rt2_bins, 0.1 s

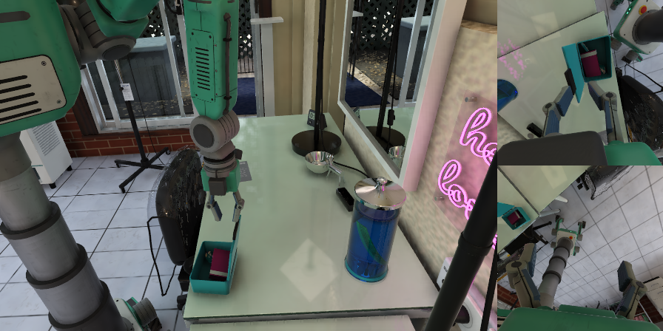R 387 -104 495, 0 0 -100, 0 -100 0, 116. L 333 336 201, 0 0 -100, -76 -64 0, 28. Base. Camera 786 36 657, -66 55 -52, 67 74 -7

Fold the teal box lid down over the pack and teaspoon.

0 128 128 128 128 128 128 0 129 129 128 128 128 128 192 128 128 128
